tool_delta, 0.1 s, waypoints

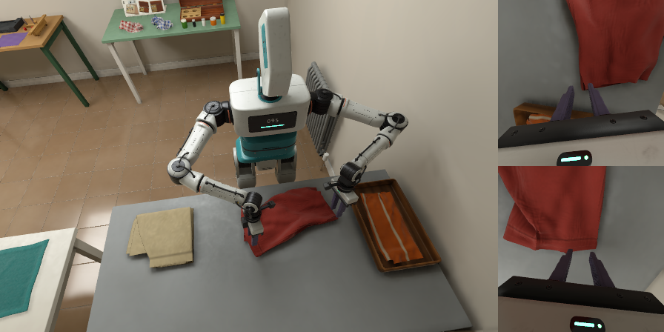R -29 1056 354, -3 98 -19, 32 -17 -93, 42. L 358 1046 472, 0 98 -18, -33 17 93, 35. Base. Camera 1143, -3 82 58, 100 4 0

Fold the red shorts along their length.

R492436487511510515506 L508480482493509513506 B499500500
